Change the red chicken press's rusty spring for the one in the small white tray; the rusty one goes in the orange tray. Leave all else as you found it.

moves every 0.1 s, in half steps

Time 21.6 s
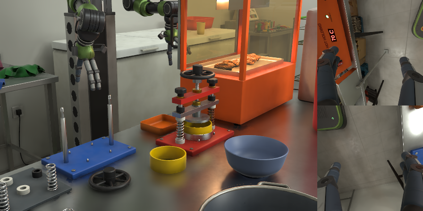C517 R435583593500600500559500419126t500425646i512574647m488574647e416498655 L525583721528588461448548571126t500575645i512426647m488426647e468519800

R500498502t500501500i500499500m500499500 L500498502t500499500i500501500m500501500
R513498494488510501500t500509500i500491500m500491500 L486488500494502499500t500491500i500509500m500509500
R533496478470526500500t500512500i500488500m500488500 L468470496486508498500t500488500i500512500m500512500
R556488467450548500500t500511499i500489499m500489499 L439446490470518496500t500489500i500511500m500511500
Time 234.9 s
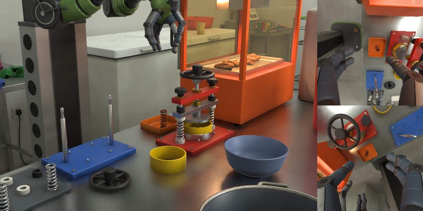C517 R506540558500600500409500459069t500456645i512543646m488542647e414520574 L507553600500600500571500429069t500544646i512458647m488458647e455519686

done
